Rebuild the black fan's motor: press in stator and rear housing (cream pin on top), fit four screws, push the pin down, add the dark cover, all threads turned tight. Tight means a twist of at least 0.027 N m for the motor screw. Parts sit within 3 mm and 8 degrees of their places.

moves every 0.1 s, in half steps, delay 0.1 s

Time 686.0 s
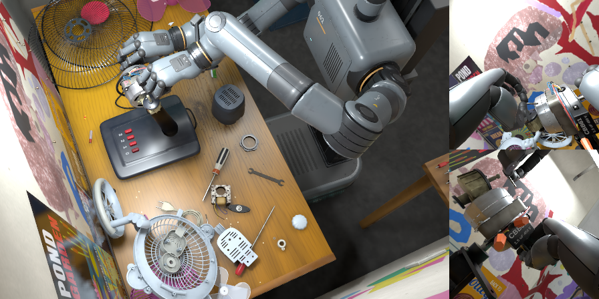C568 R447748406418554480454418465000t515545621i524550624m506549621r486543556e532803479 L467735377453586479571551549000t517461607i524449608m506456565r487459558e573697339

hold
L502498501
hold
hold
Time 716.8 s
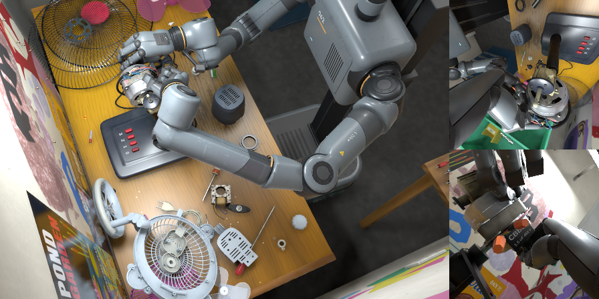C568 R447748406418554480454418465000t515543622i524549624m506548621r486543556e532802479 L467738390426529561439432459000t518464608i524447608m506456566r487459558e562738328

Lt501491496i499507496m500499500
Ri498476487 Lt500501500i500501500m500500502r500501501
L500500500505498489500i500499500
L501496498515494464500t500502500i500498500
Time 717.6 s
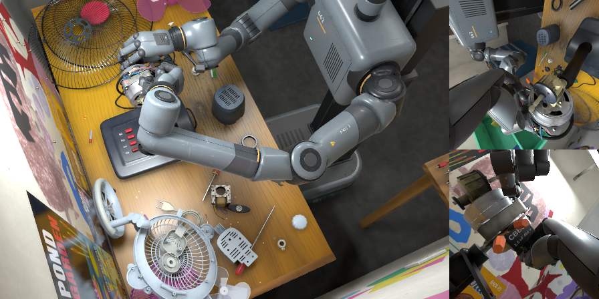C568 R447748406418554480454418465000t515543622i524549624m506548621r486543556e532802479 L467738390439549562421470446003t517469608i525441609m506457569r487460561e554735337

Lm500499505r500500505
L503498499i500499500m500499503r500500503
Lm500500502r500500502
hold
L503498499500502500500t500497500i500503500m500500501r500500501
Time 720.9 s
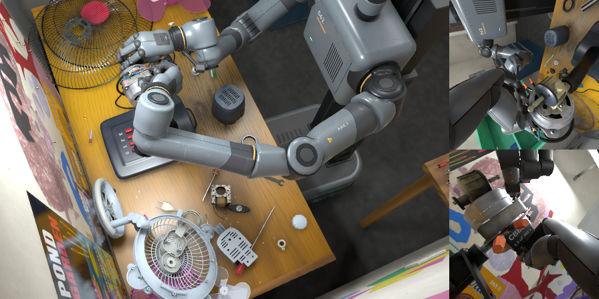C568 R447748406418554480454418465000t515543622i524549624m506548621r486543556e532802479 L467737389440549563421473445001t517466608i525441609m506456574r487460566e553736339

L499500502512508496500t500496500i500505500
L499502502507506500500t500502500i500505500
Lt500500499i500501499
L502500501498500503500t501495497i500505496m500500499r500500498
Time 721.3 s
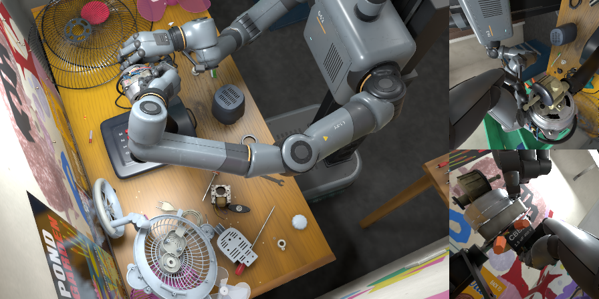C568 R447748406418554480454418465000t515543622i524549624m506548621r486543556e532802479 L466737390445545570417480448000t517464608i524447609m506456574r487460567e551737341

L503500502490500520500t502488494i499509493m500500497r500500497
L505502503483500536500t503484491i499513490r500500497
L506504501477500545500m500500497r500500497
L505504503476502547500t503483491i499514490m500500497r500500497
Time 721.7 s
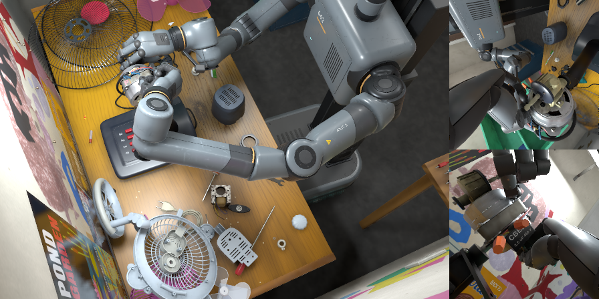C568 R447748406418554480454418465000t515543622i524549624m506548621r486543556e532802479 L466738390437541566423461450000t517464607i525447608m506456572r487460564e556737334

L505504503477502545500m500500497r500500497e536494464
L505504503478500540500m500500497r500500497
L503502502486500527500m500500497r500500497
L502502501
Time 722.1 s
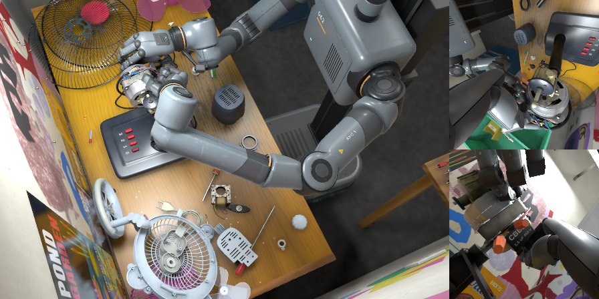C568 R447748406418554480454418465000t515543622i524549624m506548621r486543556e532803479 L467738390426529561440431459000t517464608i524447608m506456568r487460560e563737328

Lm500500497r500499498
Rt505527487
Lt502487493i499511493
Lt501495498i500504498m500500501
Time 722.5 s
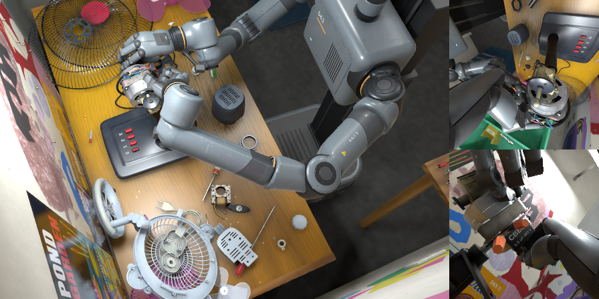C568 R447748406418554480454418465000t515543622i524549624m506548621r486543556e532803479 L467738390426528561441430460000t518464608i524447608m506456565r487459557e563737327

L500502500499500497500t500501500i500499500m500500502r500501501
L501498498508496475500i500498500
L499496497521492450500t500502500i500497500
L498492499527490437500t500503500i500497500
L498492499523490439500t500504500i500494501m500500502r500500503
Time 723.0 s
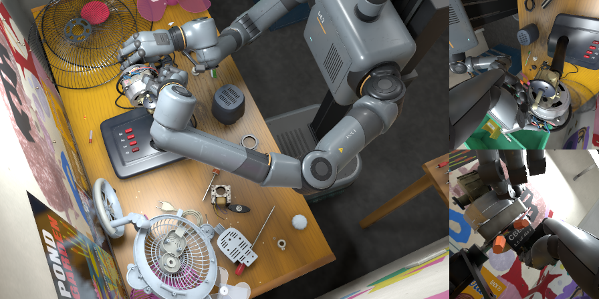C568 R447748406418554480454418465000t515543622i524549624m506548621r486543556e532803479 L467738390432540561428450452000t518466608i525445608m506456566r487460558e557735333

L501492498513494463500m500500505r500500505
Lt500501500m500500506r500500506
L503498499501500498500m500500505r500500505
Lm500500503
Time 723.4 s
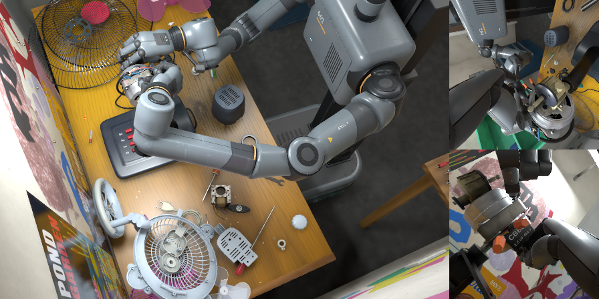C568 R447748406418554480454418465000t515543622i524549624m506548621r486543556e532803479 L467737389440550562421472446004t517469608i525440609m506456572r487460564e554734337

Lm500500502
Lr500500501
hold
L501500498504502498500t500495500i500505500
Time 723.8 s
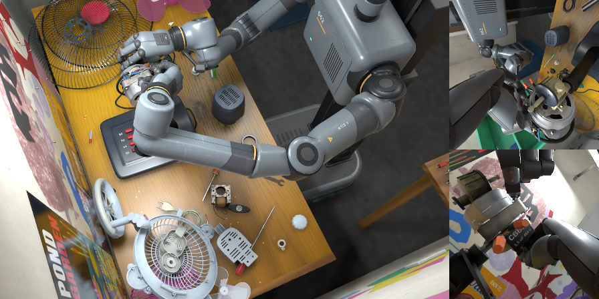C568 R447748406418554480454418465000t515543622i524549624m506548621r486543556e532803479 L467737390440550563421472446004t517468608i525439609m506456574r487460566e554734338

L498500499513506494500
L496502500515508495500t500495500i500506500
L497502501510506499500t500501500i500506500
L502500501504504500500i500501499
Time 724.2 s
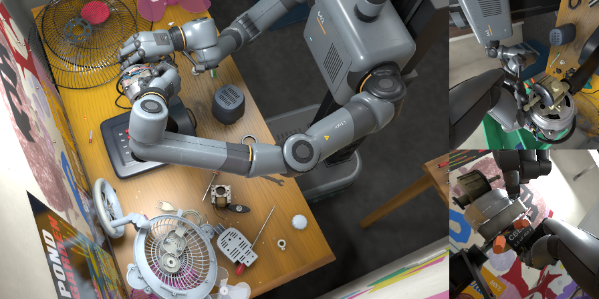C568 R447748406418554480454418465000t515543622i524549624m506548621r486543556e532803479 L466738390444546569418479447000t517464608i525446610m506456574r487460567e552736340

Lt501498498i500503497m500500499r500500499
L502500501495500511500t501489495i499509494m500500497r500500497
L503502502485500528500t502483492i499514491
L505502503480500541500t502486493i499513492m500500497r500500497
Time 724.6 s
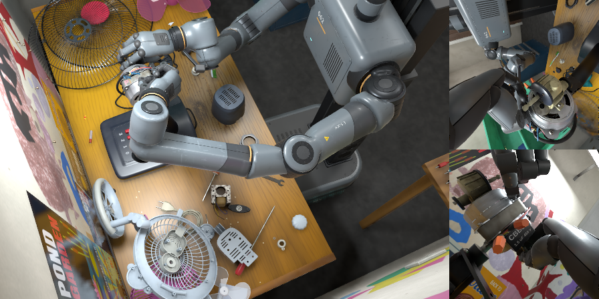C568 R447748406418554480454418465000t515543622i524549624m506548621r486543556e532803479 L466738390440543568420469449000t516463607i525447609m506456572r487460564e554736338

L505502503477500545500t503486493m500500497r500500497
L505504503476502547500t504484492i499515490m500500497r500500497
Rt505526488 L505504503476502547500t504484491i499515489m500500497r500500497
L503504502481500535500t503485492i499514491m500500497r500500497
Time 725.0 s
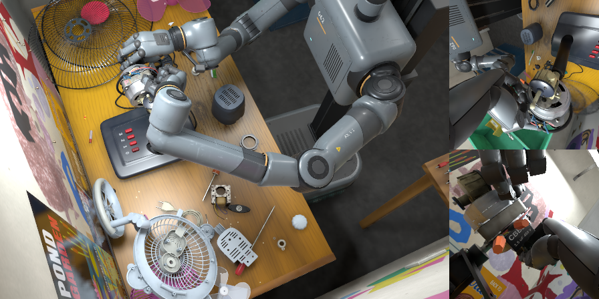C568 R447748406418554480454418465000t515543622i524549624m506548621r486543556e532803479 L467738390428531562436436457000t517464608i524447609m506456568r487460560e561737329

L501502503491500515500t502487493i499512492m500500497
Lt501489494i499510494m500500497r500499498
Lt501487493i499511493m500500497
Lt502485491i499512491m500499498r500499499
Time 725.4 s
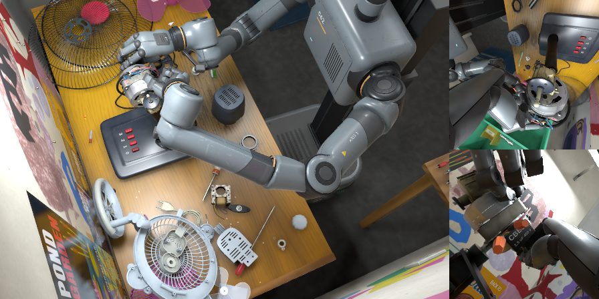C568 R447748406418554480454418465000t515543622i524549624m506548621r486543556e532803479 L467738390426528561441430460000t518464608i524447609m506456564r487459558e563737328

Lt501492496i500507496m500499500
L500502500499500502500t500501500i500501500m500500502r500501501
L498500499506498487500i500499500
L498496499517494461500t500502500i500498500
L497494498524490442500t500503500i500496500
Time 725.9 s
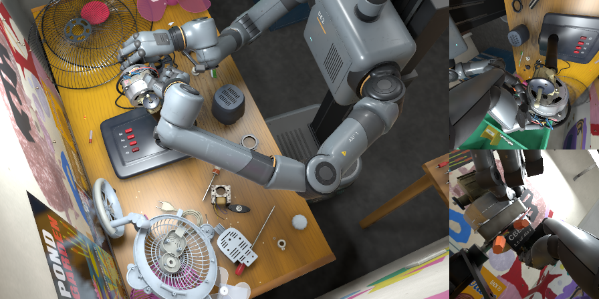C568 R447748406418554480454418465000t515543622i524549624m506548621r486543556e532803479 L467738390427532561436436457000t518465608i524447609m506456565r487460558e561736330

L498492496525490436500t500504500i500496500
L499492497518492450500t500505500i501494500m500501503r500500503
L502496501509496477500t500501499m500500506r500500505
Lm500500506r500500506
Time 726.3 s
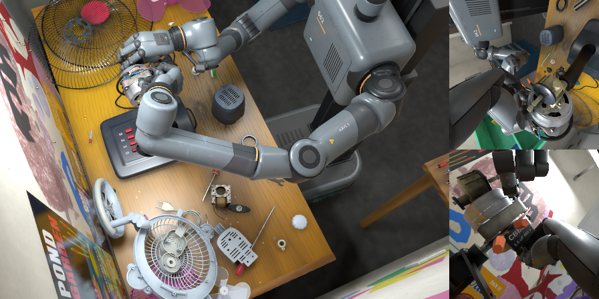C568 R447748406418554480454418465000t515543622i524549624m506548621r486543556e532803479 L466738389439550562421472446004t518470608i525441608m506456567r487460560e554735337

L503498499500500500500m500500505r500500505
Lm500500503
Li500499500m500500502
L500500500505502499500t499495500i499505500m500500502r500500501
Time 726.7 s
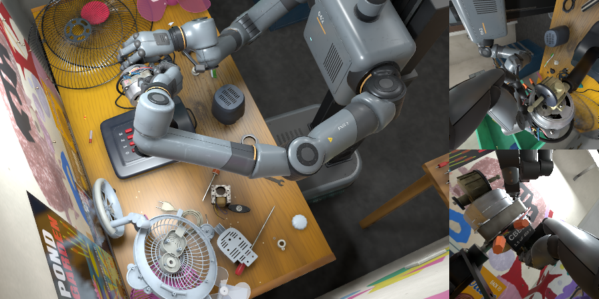C568 R447748406418554480454418465000t515543622i524549624m506548621r486543556e532803479 L467737389440550562421472446004t518469607i525440609m506456574r487460566e554735338

L498500499513508494500i499505500m500500501
L498502499516510493500
L499500502511506497500t500497500i499505500
Lt500502500
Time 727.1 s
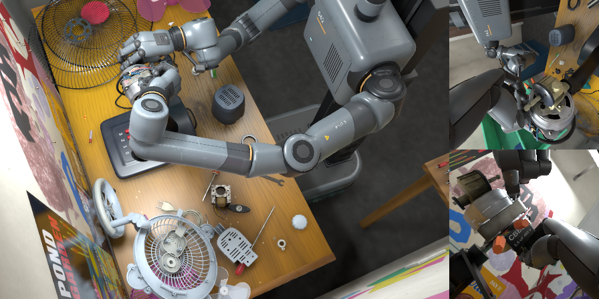C568 R447748406418554480454418465000t515543623i524549624m506548621r486543556e532803479 L466738390445546569417480447000t517464607i525444609m506456575r487460567e551736341

Li499504500
L502500501495500511500t501497498i500503497m500500499r500500499
L503502502487500529500t502490496i500508494m500500497r500500497
L504502500478500543500t503484492i499513490
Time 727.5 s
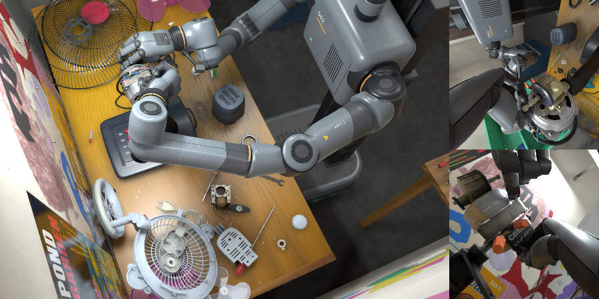C568 R447748406418554480454418465000t515543623i524549624m506548621r486543556e532803479 L466738390442544569419474448000t517465607i524447609m506456574r487460566e554737338

L506504501475502545500m500500497r500500497
L506504501475502545500t503484492i499515489m500500497r500500497
L505504503477500545500m500500497r500500497
Rm500491495 L503504502484500535500m500500497r500500497
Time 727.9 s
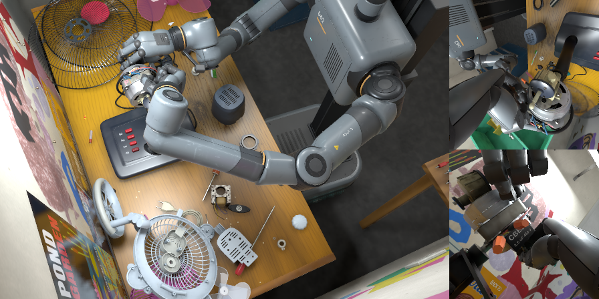C568 R447748406418554480454418465000t515543623i524549624m506548621r486543556e532803479 L467738390429533562433440456000t517464607i524447609m506456570r487460562e561737329

L502502501491502518500i499515490m500500497r500500497
hold
Lt503483491i499514490m500500497r500499498
hold
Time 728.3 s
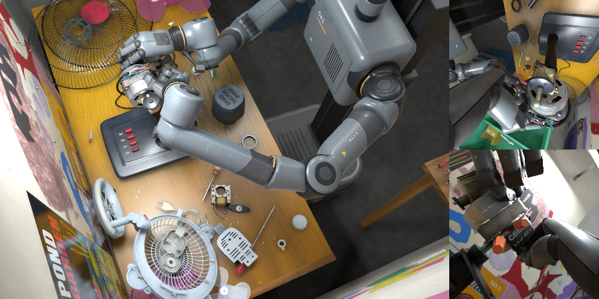C568 R447748406418554480454418465000t515543623i524549624m506548621r486543556e532803479 L467738390426528561441429460000t517464608i524448609m506456567r487460559e563737327

Lt501491496i499507496m500500499
Lt500501500i500501500m500500502r500501501
L498500499506496487500i500499500
L499496497515492460500t500502500i500498500
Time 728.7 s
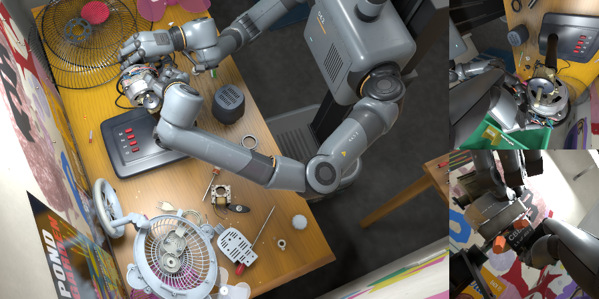C568 R447748406418554480454418465000t515543623i524549624m506548621r486543556e532803479 L467738390426529561439432459000t517465608i524448609m506456567r487460559e562737328

Rt505527487 L498494496524490442500t500503500i500497500
L497492498525490436500t500504500i500496500
L498492499518494450500i501493500m500500503r500500504
L502494501509498477500t500501500m500500505r500500505
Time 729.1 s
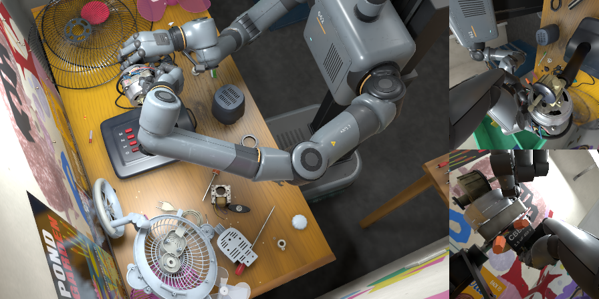C568 R447748406418554480454418465000t515543623i524549624m506548621r486543556e532803479 L466738390439549562421470446003t517469608i525443609m506456568r487460560e554735337

L503498499503498495500m500500506r500500505
Lr500500504
Lm500500503
hold
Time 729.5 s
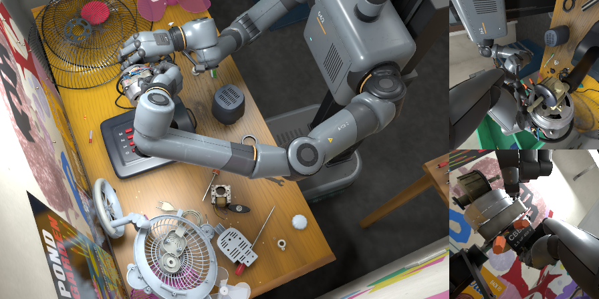C568 R447748406418554480454418465000t515543623i524549624m506548621r486543556e532803479 L467738389439549562421472445005t517469608i525439609m506456574r487460566e554735338

hold
Lr500500501
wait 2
L499500502508506495500t500495500i500505500
L497500501516510493500
L497502501515508495500i500505500
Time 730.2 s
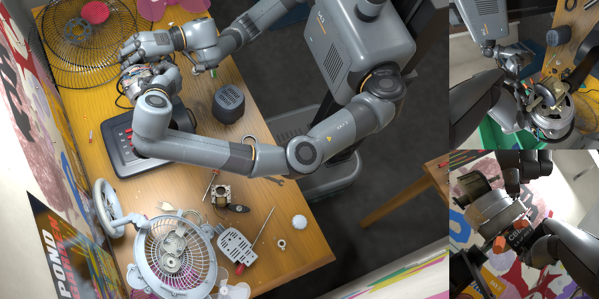C568 R447748406418554480454418465000t515543623i524548624m506548621r486543556e532803479 L466738390443547567418477447000t517465608i525443609m506456575r487460567e552736340

Lt500497500i500505500
L502500501502502501500i500505500
L501500503500502504500t500502500i500501500
L502500504490500520500t501497498i500504497m500500499r500499499
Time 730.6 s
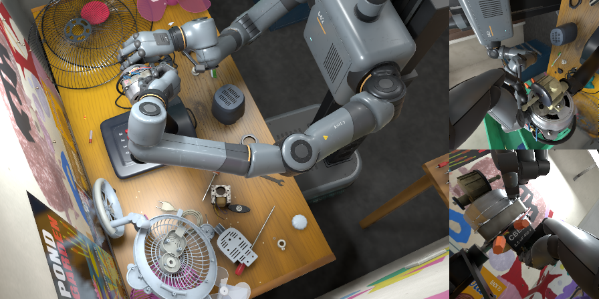C568 R447748406418554480454418465000t515543623i524549624m506548621r486543556e532803479 L466738390444545570417479448000t518464608i525446609m506456575r487460567e551737341

L504502505481500535500t501491494i499509493m500500497r500500497
L505502503477500545500t502485492i499514490
L505504503476500547500m500500497r500500497
L505504503476500547500t502485493i499513492m500500497r500500497
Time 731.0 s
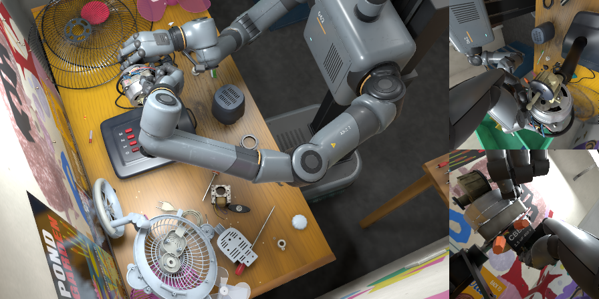C568 R447748406418554480454418465000t515543623i524548624m506548621r486543556e532803479 L466738390432536564429448453000t518464607i525447608m506456572r487460564e558737332

L503504502477502542500t501490496i499509495m500500497r500500497
L502504501486502527500t501492496i500507496m500500497r500500497
Lt501490495i500508495m500500497r500500497
Lt501488493i499509494m500500497
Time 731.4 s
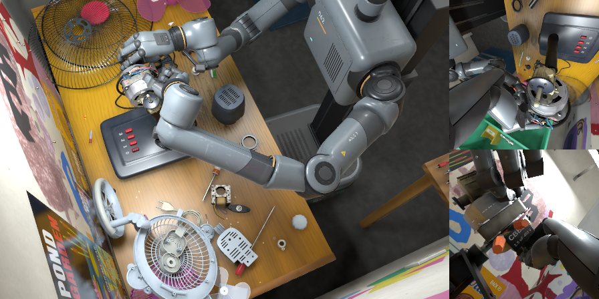C568 R447748406418554480454418465000t515543623i524549624m506548621r486543556e532803479 L467738390426528561441430460000t518464608i524447608m506456568r487460560e563737328

Lt501486492i499511493m500500497r500499498
Lt501489494i499509494
Lt501496498i500503498m500500501r500500501
L498502499500500496500t500501500i500499500m500500502
L498500499509496473500t500502500i500498500
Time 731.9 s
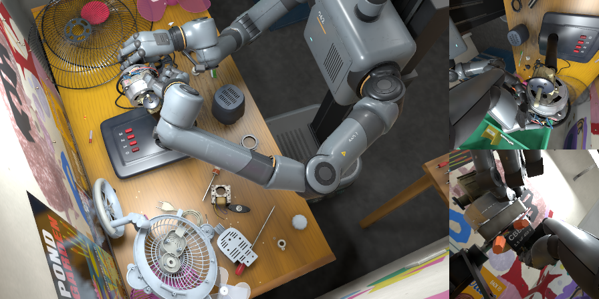C568 R447748406418554480454418465000t515543623i524549624m506548621r486543556e532803479 L467738390426528561441430460000t518464608i524447608m506456566r487459559e563737328

L498496496521490450500t500503500i500497500
L498492496524490437500t500503500i500496500
L498492499523492439500t500504500i501494500m500500501r500500501
L500492500514494462500t500502500i501495501m500500504r500500504
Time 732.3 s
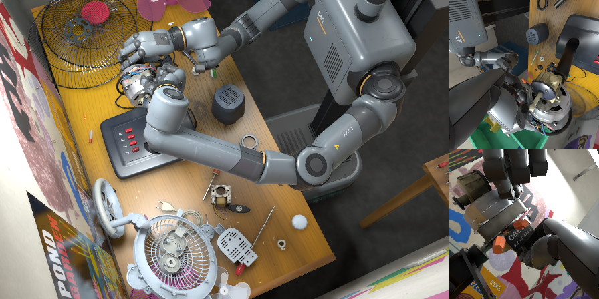C568 R447748406418554480454418465000t515543623i524548624m506548621r486543556e532803479 L467738389436545562423461449001t518467608i525444608m506456567r487460559e555735336

Lm500500506r500500505
L503498499t500499500m500500505r500500505
Lm500500504
L500500500502500501500t500496500i500503500r500500502
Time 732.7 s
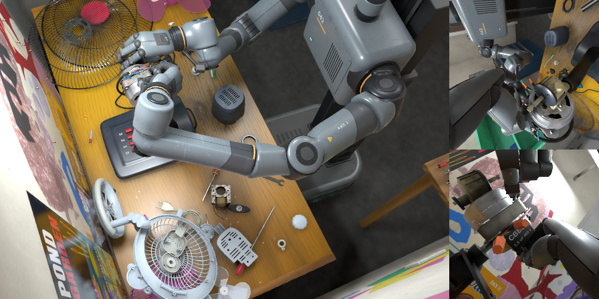C568 R447748406418554480454418465000t515543623i524548624m506548621r486543556e532803479 L467738390440550562421472446004t518469608i525440609m506456573r487460565e554735338

L500500500509504496500t500495500i500505500
L498500499516508493500r500500501
L500500500515508495500t500497500i500505500
L501500503507506500500t500502500i500505500
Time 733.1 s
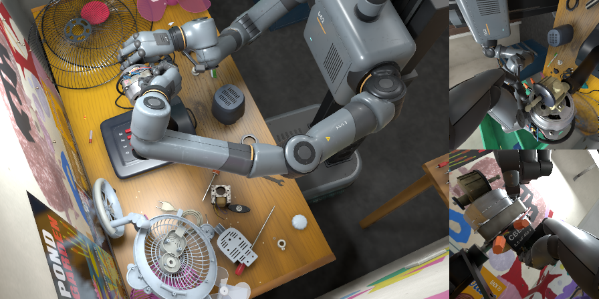C568 R447748406418554480454418465000t515543623i524548624m506548621r486543556e532803479 L466738390444547568418479447000t518464608i525444609m506456575r487460567e552737340

L501500503502502501500t500502500i500503500
L501500503498500503500t500497498i500503497m500500499r500500499
L502500501490500520500t501490495i500508493m500500497r500500497
L503502502483500536500t502484492i499513490
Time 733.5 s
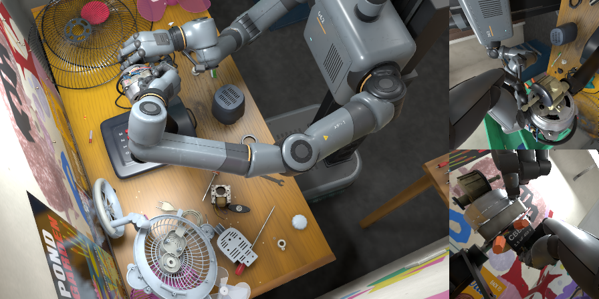C568 R447748406418554480454418465000t515543623i524548624m506548621r486543556e532803479 L466738390444545569418477448000t518464607i525447609m506456574r487460566e553737339

L506502501477500545500m500500497r500500497
L505504503476502547500t502486494i499513491m500500497r500500497
L505504503476502547500t501490496i499509494m500500497r500500497
L505506503480500541500t501492497i499507496m500500497r500500497
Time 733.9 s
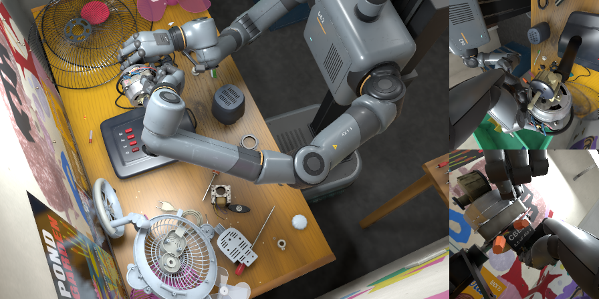C568 R447748406418554480454418465000t515543623i524548624m506548621r486543556e532803479 L466738390431534563431444455000t518464607i525447608m506456570r487460562e560737330

L503504502486500527500t501493497m500500497r500500497
Lt501491496i499507496m500500497
Lt501489494i499508495m500500497r500499498
Lt501487493i499510494
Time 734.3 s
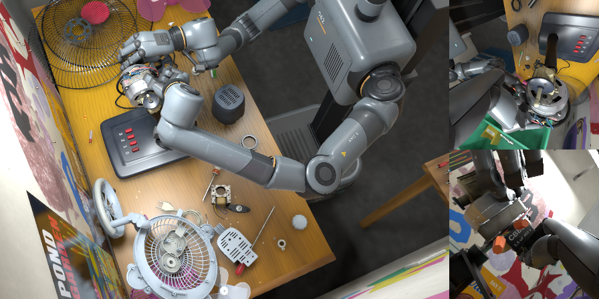C568 R447748406418554480454418465000t515543623i524548624m506548621r486543556e532803479 L467738390425527561441430460000t518464608i524447608m506456566r487460559e563737327

Lt501489494i499508495
Lt501496498i500503498m500500501
L498502499500500496500t500501500i500499500r500501501
L498498499509496473500t500502500i500498500
L498496496521492450500t500503500i500497500
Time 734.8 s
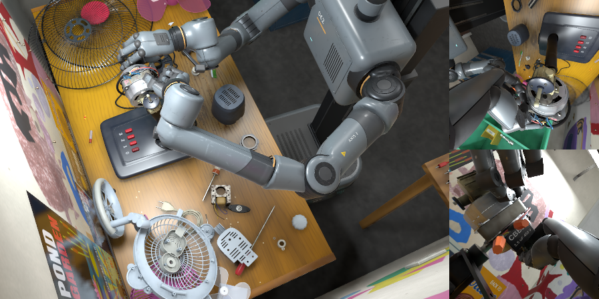C568 R447748406418554480454418465000t515543623i524549624m506548621r486543556e532803479 L467738390426530561439432459000t518465608i524447608m506456566r487459558e561737329

L497492498526490438500t500503500i500497500
L498492499523490439500t500504500i501494500m500500502r500500502
L500492500514494462500t500501500m500500504r500500504
L503498499i501496501m500500506r500500505
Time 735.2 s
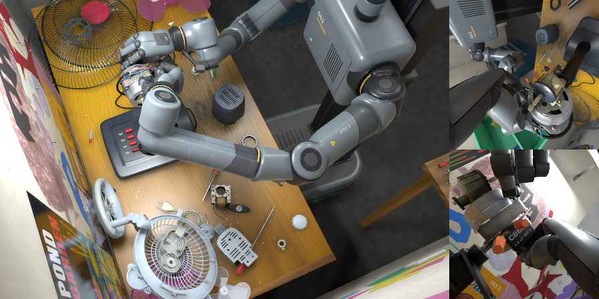C568 R447748406418554480454418465000t515543623i524548624m506548621r486543556e532803479 L466738390439549562421470446003t518469608i525442608m506456567r487460560e554735338

Lm500500506r500500505
hold
L500498500500500500500t500496500i500502500m500500503r500500503
L499500502509504496500t499495500i499505500
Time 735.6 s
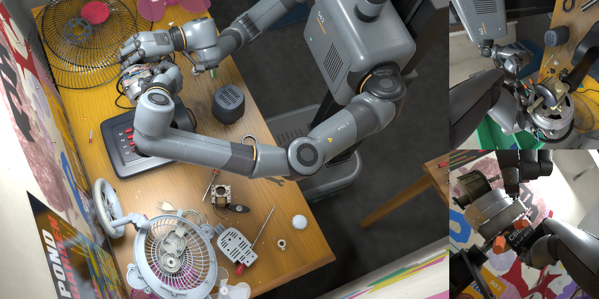C568 R447748406418554480454418465000t515543623i524548624m506548621r486543556e532803479 L467738389440550562421472446004t518468608i525439609m506456574r487460565e554735338

L499502502516508493500t499495500
L498502499515508495500t500497500i500505500
L499502502507506500500t501502500i500505500
Li500505500
